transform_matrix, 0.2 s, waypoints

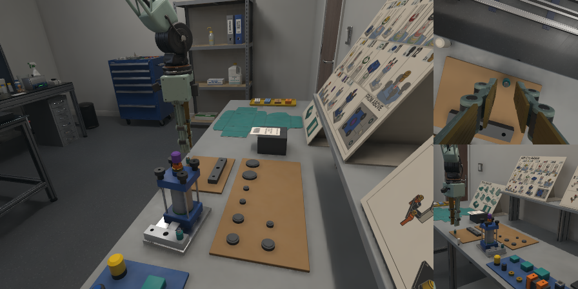R 650 425 898, 0 0 -100, 18 98 0, 31. Camera 707 -368 1248, 6 91 -42, 99 -9 -5
matrix: -0.984 0.180 -0.001 0.650 0.180 0.984 -0.003 0.425 0.000 -0.003 -1.000 0.898; gripper: 0.031

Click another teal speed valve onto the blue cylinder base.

matrix: -0.984 0.180 0.001 0.652 0.180 0.984 -0.002 0.424 -0.001 -0.002 -1.000 0.867
